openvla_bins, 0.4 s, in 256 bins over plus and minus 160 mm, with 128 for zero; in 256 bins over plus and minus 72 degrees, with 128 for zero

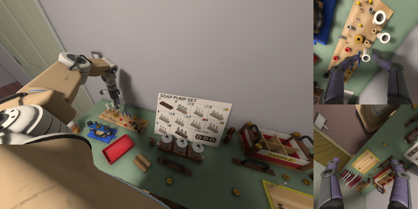R 407 244 126, 0 74 67, -38 -62 69, 126, tips 0 -74 146, 0 74 147. L -288 7 778, 0 74 67, -19 -66 73, 30, tips 0 24 146, 0 -23 147. Base. Head 38 42. Camera 622, 0 -74 -67

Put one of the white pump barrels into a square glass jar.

128 128 128 128 128 128 255 128 128 128 128 128 128 128 130 130 128 128 128 58 128 126 128 128 130 128 128 128 128 128 128
